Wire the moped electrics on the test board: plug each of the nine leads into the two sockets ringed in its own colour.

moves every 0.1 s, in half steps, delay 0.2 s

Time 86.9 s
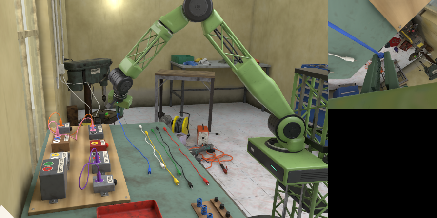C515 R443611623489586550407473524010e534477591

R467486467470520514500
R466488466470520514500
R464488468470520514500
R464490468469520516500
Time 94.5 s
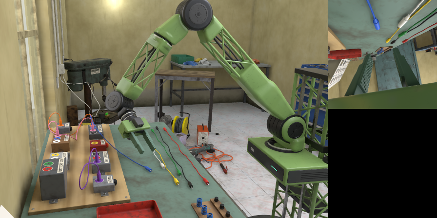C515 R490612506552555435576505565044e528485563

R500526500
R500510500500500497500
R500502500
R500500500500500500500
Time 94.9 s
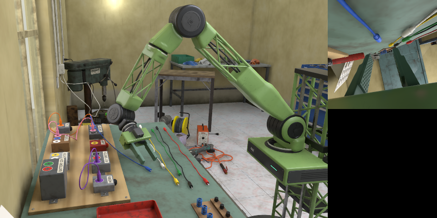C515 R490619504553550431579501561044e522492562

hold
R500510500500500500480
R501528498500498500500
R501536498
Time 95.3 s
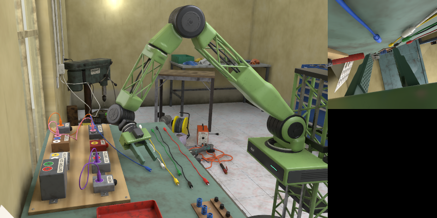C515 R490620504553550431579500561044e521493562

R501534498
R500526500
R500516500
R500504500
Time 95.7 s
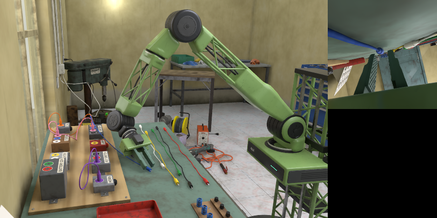C515 R491627504554550432579500562024e518497561

R500502500502500501490
R500502500500500500476
hold
hold
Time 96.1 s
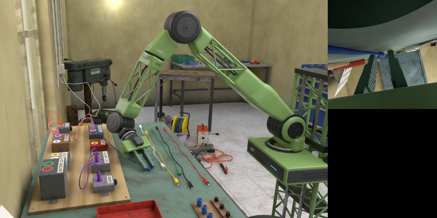C515 R491628504554550432579500562021e517498561

hold
hold
R500496500
R500482500502498504500
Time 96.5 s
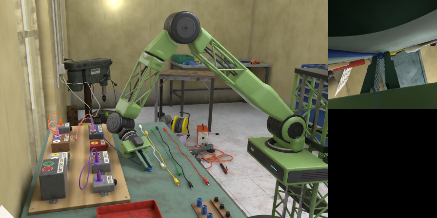C515 R490628504554550432579500562010e517498561

R497466503503498505500
R486448507508496512500
R471440512511494517500
R455434522516490524500
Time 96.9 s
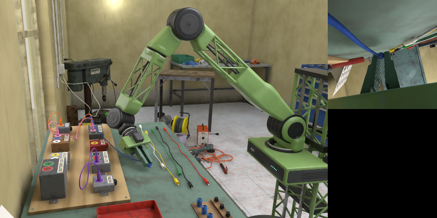C515 R490623504553553433578501563010e519495561

R436440530520488530500
R424448535521488531500
R419454537521490531500
R415462539518490531500
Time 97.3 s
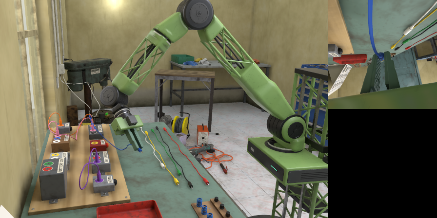C515 R479609510546570445572507569010e529485563

R413464539520488532500
R408470541521488531500
R408476541521490531500
R407480542520490532500
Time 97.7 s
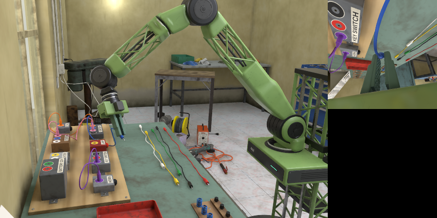C515 R460601518532586460563512576010e533481565

R407480542520488532500
R406482544521488531500
R403486544521488531500
R403488544520490532500
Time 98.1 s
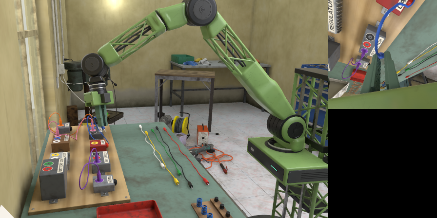C515 R441596527514596475554514583010e532481565

R404492543520490532500
R404496543521488534500
R402500543523488532500
R402504543521488531500
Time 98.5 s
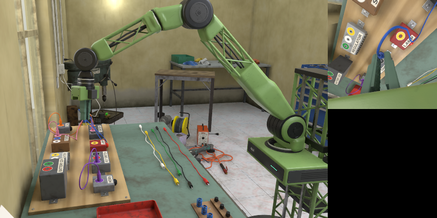C515 R420593536493599489544512589010e529484566

R402512543520488532500
R406526541520488532500
R413538539521490531500
R437554528518490528500
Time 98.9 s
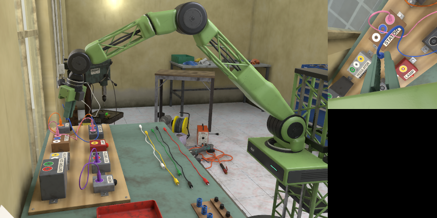C515 R399594546471596503533507594010e523490565

R466566516516492524500
R486558507510494516500
R496546499505496509500
R500526500
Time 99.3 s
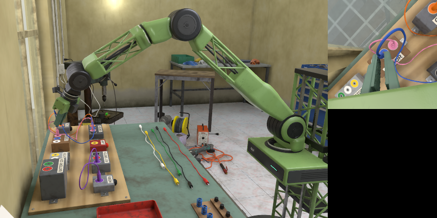C515 R388605551454588512526501597010e518496565

hold
hold
hold
hold
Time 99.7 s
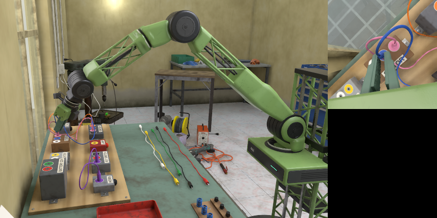C515 R387609551451586512525500597010e517497564

hold
R496506507
R494512513
R495514512
R500512503
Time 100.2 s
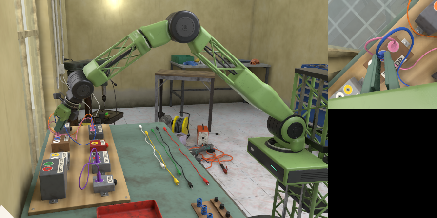C515 R387610552451586512525500597010e516498564

R504508493
R504504485
hold
R503500497
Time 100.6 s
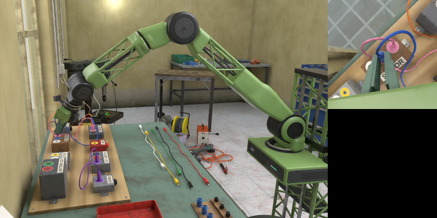C515 R387612552451586512525501597010e516499564

hold
hold
R498504499501500498500
R498508499
R498514499
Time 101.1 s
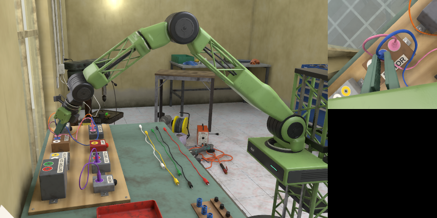C515 R387612551451586512525501597010e516499563

R500516500
R498520499
R497526500
R494528500
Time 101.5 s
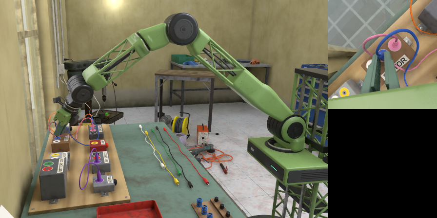C515 R387614551451586513525500597010e515500563

R494532500
R496528499
R497522500
R498510499
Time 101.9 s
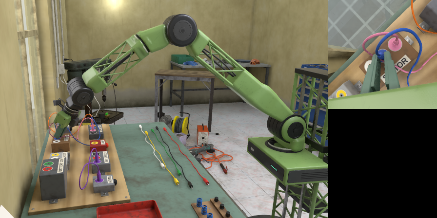C515 R387617551451586513525500597010e514501563

R501498498
R501496498
hold
hold
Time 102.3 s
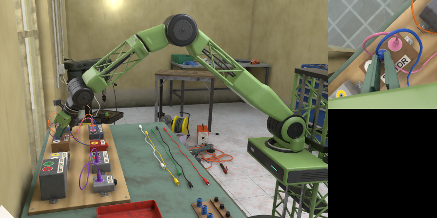C515 R387617551451586513525500597010e514501563

R501496498500500500511
hold
hold
hold
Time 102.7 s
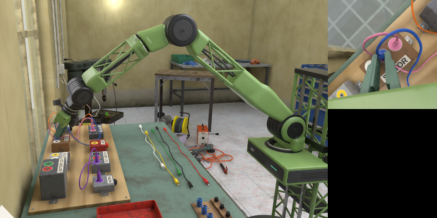C515 R387616550452587513525500597016e514501563

R502498501
R506490500
R511482496
R517472496501498498500
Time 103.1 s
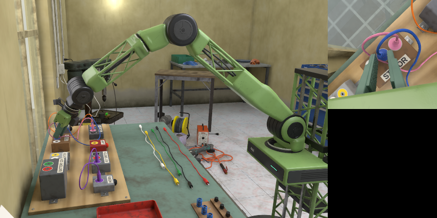C515 R387615550452587513525500597021e514500563

R524462496504494495500
R531452497509490492500
R539452507514484486500
R546458520518480481500
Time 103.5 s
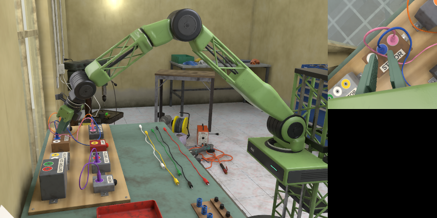C515 R392609550453587513522497598021e518496563

R551466535520476480500
R553476542521476478500
R555482546521476478500
R554486548521474478500
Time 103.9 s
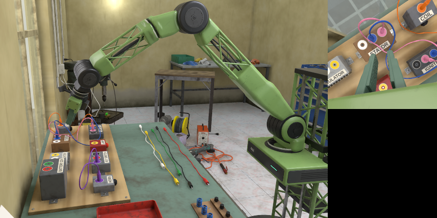C515 R402600555462591519505482598021e525489564

R554488551521474478500
R553490552521476478500
R550494552521476478500
R552492554521476478500
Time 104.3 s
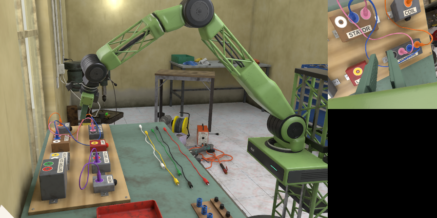C515 R413597565472592526482468593021e530483568

R552494554521476478500
R549498554521476478500
R549498554521476478500
R549498554521476478500
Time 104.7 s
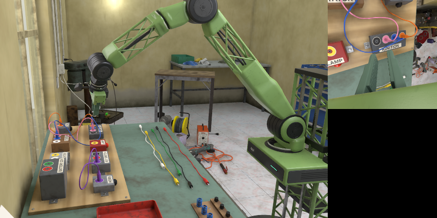C515 R424596577481591536460459582021e534479571

R549500554521476478500
R547502555521476478500
R546502554522476480500
R547504553522474480500
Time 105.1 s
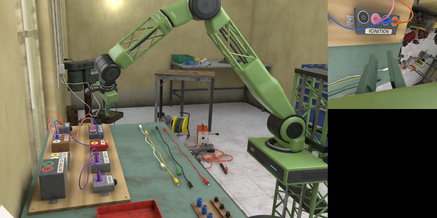C515 R435596589487587547440456566021e537475574

R547506553521474478500
R546506554521476478500
R546508554521476478500
R544510553521476478500
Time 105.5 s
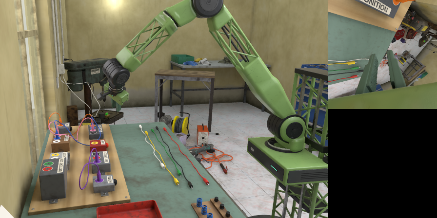C515 R445597601490581558422457546021e540473576

R544510553522476480523
R543514552522476480500
R543516552521476478500
R540520552521476478500
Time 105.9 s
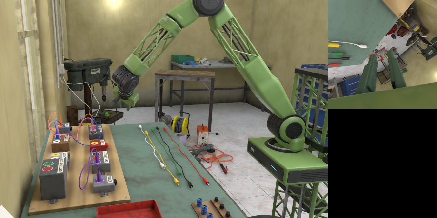C515 R454599612490572568409465523026e542471578

R541524550521476478500
R540528549521476478500
R535534545522474480500
R530542538521474481500
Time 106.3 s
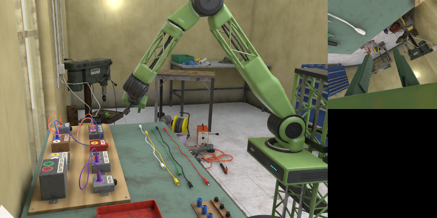C515 R463604623487563577402479501044e541471581

R524548528518478481500
R514550517517480483500
R505544509513486487500
R502534504506492492500
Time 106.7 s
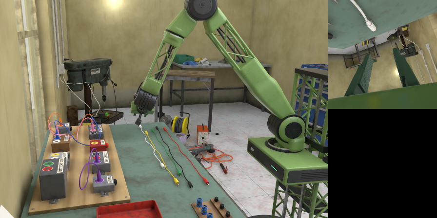C515 R469613631481553582402494482044e536476583

R500520500504496495500
hold
R500502500500500500500
hold
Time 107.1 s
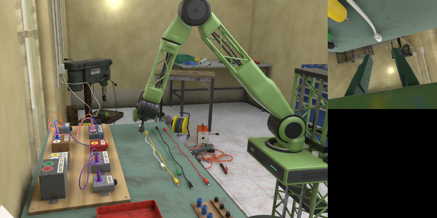C515 R470619631479550584403501475044e530481582

hold
hold
R499520502500500500480
R497538503
R497542503
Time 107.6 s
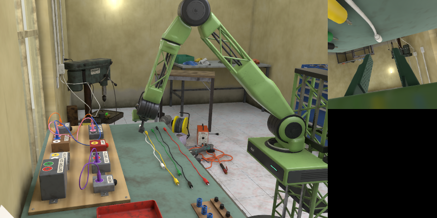C515 R470619632479550584403500476044e529481582

R502530501
R500520500
R498510499
R500504500
